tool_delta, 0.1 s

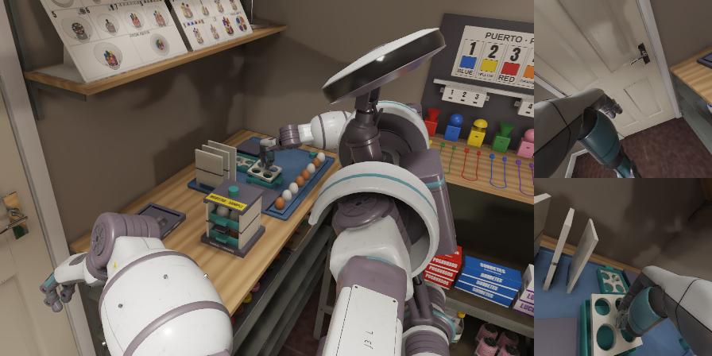R 41 839 1544, -6 98 19, -47 -19 86, 0, tips 21 44 153, 26 70 156, 9 56 79. L -304 627 534, -1 100 0, 96 1 -29, 119, tips 22 14 152, 30 -130 154, 6 -130 154. Base. Camera 931, 3 51 86, 100 -5 0

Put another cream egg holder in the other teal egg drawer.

R500499507t504516495i502483493m500500500 L500500500 B500500500
